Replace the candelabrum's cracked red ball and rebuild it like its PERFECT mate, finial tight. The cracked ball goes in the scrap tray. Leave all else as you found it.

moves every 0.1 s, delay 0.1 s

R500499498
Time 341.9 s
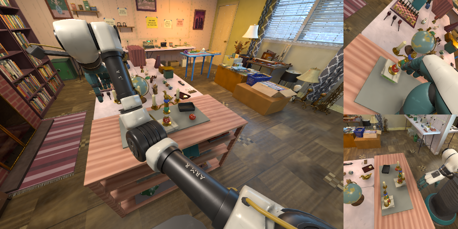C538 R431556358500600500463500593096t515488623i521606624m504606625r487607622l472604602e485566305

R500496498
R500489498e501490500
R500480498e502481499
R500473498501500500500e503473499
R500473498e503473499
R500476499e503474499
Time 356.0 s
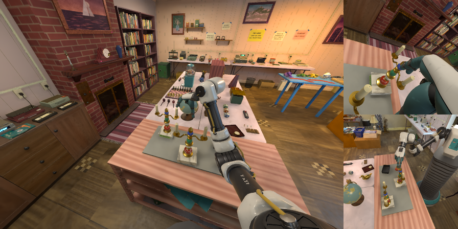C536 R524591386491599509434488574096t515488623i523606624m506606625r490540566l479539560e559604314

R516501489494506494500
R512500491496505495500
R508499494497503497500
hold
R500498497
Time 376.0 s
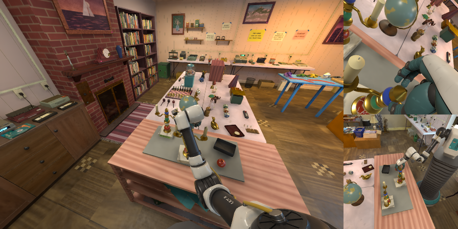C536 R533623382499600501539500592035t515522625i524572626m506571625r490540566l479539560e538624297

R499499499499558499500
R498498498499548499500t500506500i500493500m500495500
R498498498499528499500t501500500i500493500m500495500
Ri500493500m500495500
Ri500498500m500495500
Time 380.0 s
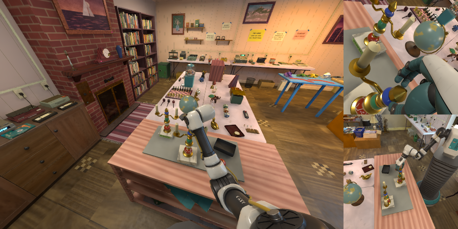C536 R533623382499600501503499600035t515522624i524572625m506572626r490540566l478539560e547624296

R499499498499557499500
R499499498498558499500t500505500i500495500m500494500
R499499499499558499500
R498498499499554499500t500505500i500495500m500494500
R498498498499536499500t501500500i500494500m500494500
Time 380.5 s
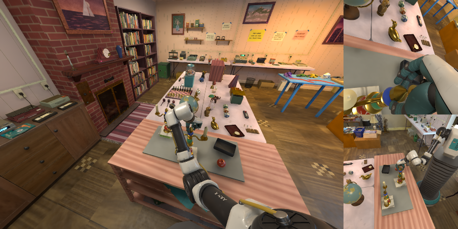C536 R533623382499600501579500561028t514524625i524567626m506567626r490540566l478539560e527620300

Rt501500500i500495500m500494500
Ri500494500m500499500
R499499498499496500500i500494500m500500499
R498499498499477500500i500496500
R498499499500457500500t501508498i499497498m500494498r500500499l501500499
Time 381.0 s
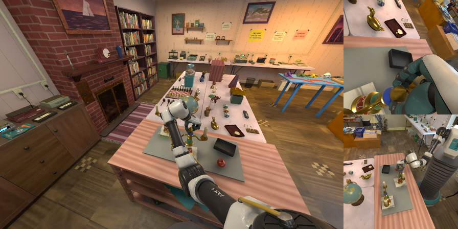C536 R533623382500600500589500545024t515523625i525561626m507564626r490540566l478539560e522615303

R499499498500444500500t501514497i498495498m499491498r500500497l501501498
R499498498500442500500t502518496i498492497m499489497l501501497
R499498499500444500500t501517496m499491497r500500497
R499498499500445500500t500517496i499491497r500500497l501500498
R499498499500447501500t499517495r500500497l500500498
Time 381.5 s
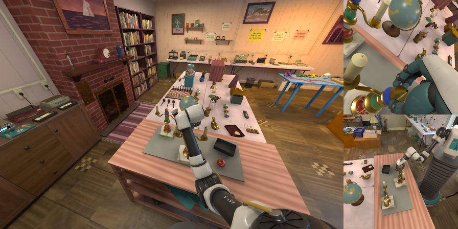C536 R533623382501600500516500599021t516525625i524561626m506562626r490540563l479540557e539623297

R499498499500447501500r500500497l500500498
R500498499500447501500
R500498499500445501500r500501497l500501498
R500499499500445501500
R500498499500443501500
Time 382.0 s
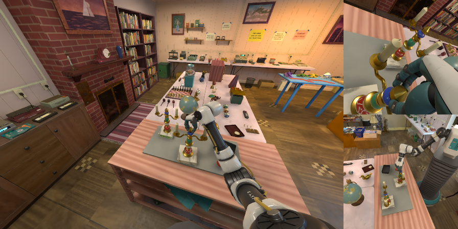C536 R532623382501600500424501565021t516525624i524561625m506561626r490540559l478540553e569614301

R500498500500442500500t499509499i499496499m500496499
R500499500499441500500t500499500i500499500m500499500r500499501l500499501
R500498500499454501500t500498500i500502500m500502500
R500498500499476501500t499496500i500504500m500504500
R501498499500506500500t499494499i500510499m500511499r500500502l500500502
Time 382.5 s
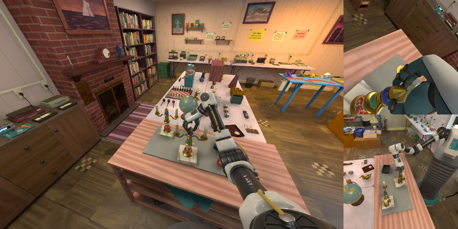C536 R532623382500600500400500492025t517523625i525563626m506562626r490540559l478540554e563604313

R501498498500533499500t499496500i499509500m500509500r500500502l501500503
R501498497500551500500t499501500i499506500l501500504
R499497498500557500500i499501500r500500502l501499504
R498498499500557500500r500500502l500500502
R497498500500556500500m501500500r500500502l500500502
